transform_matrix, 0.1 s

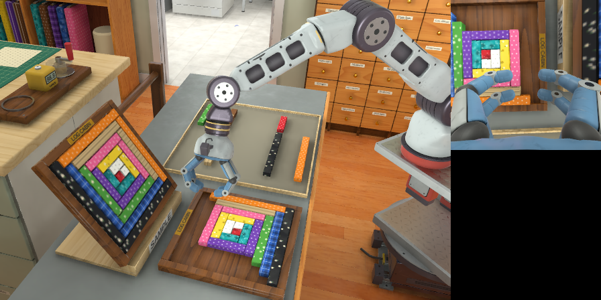R 1077 -70 71, 32 30 -90, 69 -72 1, 37, tips 18 -27 131, 18 26 131, -18 27 131, -18 -26 131. Base. Camera 1444 629 758, -42 -70 -58, -87 50 2
matrix: 0.651 0.689 0.320 1.077 0.621 -0.725 0.297 -0.070 0.437 0.006 -0.900 0.071; gripper: 0.037; thumb: 0.018 -0.027 0.131; index: 0.018 0.026 0.131; middle: -0.018 0.027 0.131; ring: -0.018 -0.026 0.131
base: 0.000 0.000 0.000

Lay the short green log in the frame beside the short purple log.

matrix: 0.652 0.689 0.316 1.051 0.622 -0.724 0.297 -0.121 0.434 0.003 -0.901 0.071; middle: -0.018 0.026 0.131
